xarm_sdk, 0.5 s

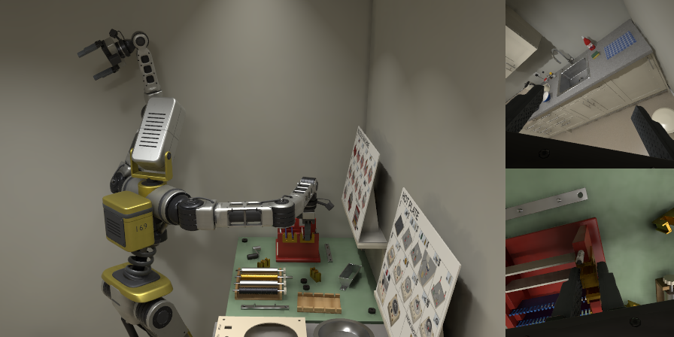R 519 -324 967, 0 1 -100, -72 -70 0, 20. L -21 277 1624, -78 47 -42, 59 31 -75, 110. Base. Camera -906 -1544 1806, 65 70 -29, 73 -68 -1
right.set_servo_cartesian([518.8, -324.3, 967.3, -179.8, 0.3, -45.8])
right.set_gripper_position(154)
left.set_servo_cartesian([-21.1, 276.9, 1624.4, -119.3, -31.1, 75.3])
left.set_gripper_position(850)
base.move(0.0, 0.0, 0.0)

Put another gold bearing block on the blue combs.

right.set_servo_cartesian([518.9, -324.4, 969.9, -179.6, 0.7, -45.8])
right.set_gripper_position(235)
left.set_servo_cartesian([-20.9, 276.8, 1624.4, -119.2, -31.1, 75.3])
base.move(-0.1, 0.0, 0.0)
